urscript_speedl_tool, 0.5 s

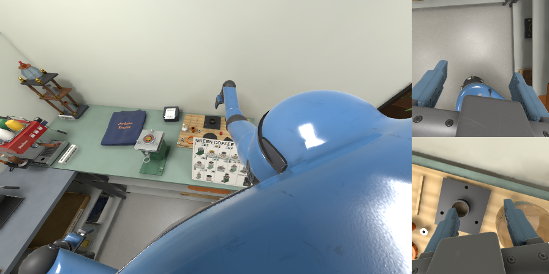R 112 706 782, -11 94 32, 95 0 31, 68. L -518 710 -37, -32 94 12, 37 1 93, 94. Base. Head -38 55. Camera 1682, 0 82 57, 100 0 0

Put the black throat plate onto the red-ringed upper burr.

speedl(in_tool([0.000, 0.000, 0.000, 0.00, 0.00, 0.00]), a=5) # right
rq_move(71) # right
speedl(in_tool([0.001, 0.000, 0.001, 0.00, 0.00, 0.00]), a=5) # left
rq_move(0) # left
set_base([0.086, 0.074, -0.011])
set_head([0.00, 0.00])
